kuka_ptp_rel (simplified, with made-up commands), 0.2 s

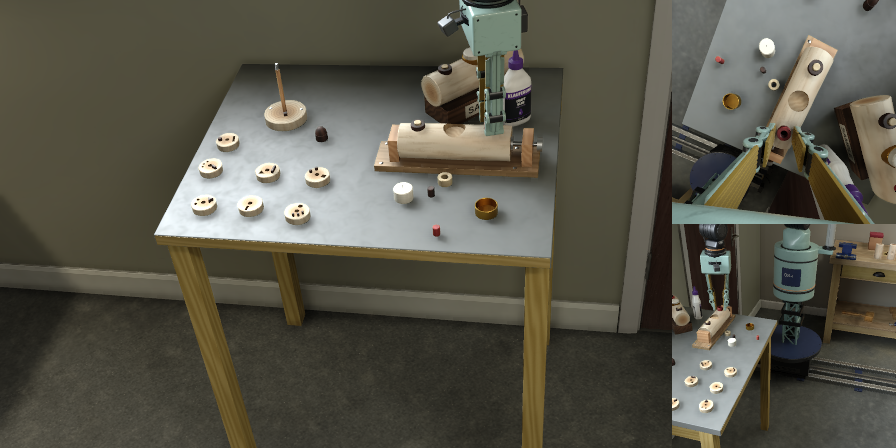R joints 16 44 104 0 32 -33, 767 -213 107, 0 0 -100, 29 -96 0, 33. Torso joints 148. Camera 636 1213 1109, 23 -72 -65, -97 -20 -12

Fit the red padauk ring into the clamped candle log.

PTP_REL {A1 -0.01, A2 -0.40, A3 -0.06, A4 0.00, A5 0.45, A6 0.00}
GRIP(40.6)
